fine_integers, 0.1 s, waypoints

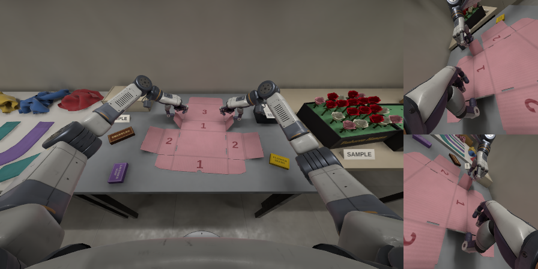R 658 -142 71, 6 16 -99, 32 93 17, 26, tips 16 20 106, 16 76 107, 6 44 74, -10 40 66, -21 39 60. L 676 122 71, 3 -16 -99, -18 97 -17, 25, tips 16 -20 106, 16 -76 107, 6 -44 74, -10 -40 66, -22 -39 59. Base. Head 0 50. Camera 126 0 562, 65 0 -76, 0 -100 0
65801,-14202,7109,5079,30554,2579,2552,1611,1951,10554,1610,7629,10747,626,4377,7416,-984,3998,6629,-2125,3883,5960,67553,12246,7140,-2900,30986,-2598,2544,1588,-1951,10553,1621,-7634,10735,625,-4355,7409,-999,-4005,6595,-2171,-3896,5948,0,0,0,5,8688

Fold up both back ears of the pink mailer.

65748,-15183,6881,5248,30574,2805,2684,1734,1914,10542,1604,7598,10731,627,4377,7455,-988,4005,6666,-2099,3874,5995,67588,13738,6909,-2852,31042,-2770,2647,1640,-1792,10656,1570,-7581,10734,627,-4356,7420,-989,-4021,6581,-2123,-3890,5880,3,-69,-2,-19,8690
